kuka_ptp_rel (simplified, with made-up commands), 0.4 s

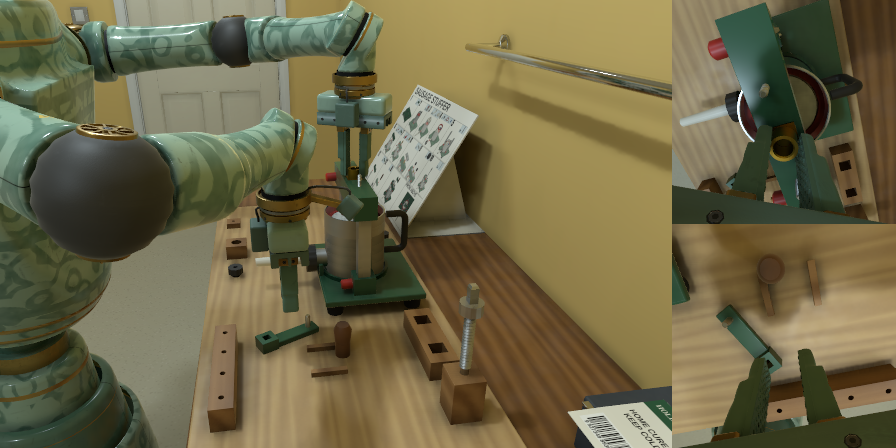R joints 91 48 -94 115 112 -99 -82, 442 -201 113, 0 0 -100, 0 -100 0, 25. L joints 102 2 -87 59 129 -116 -24, 569 -3 227, 0 0 -100, 86 -50 0, 21. Torso joints 295. Base. Camera 412 -822 485, 14 91 -39, 99 -15 -1

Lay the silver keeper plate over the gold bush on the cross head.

L: PTP_REL {A1 0.03, A2 0.11, A3 0.03, A4 0.11, A5 -0.02, A6 0.02, A7 0.01}
L: GRIP(34.2)
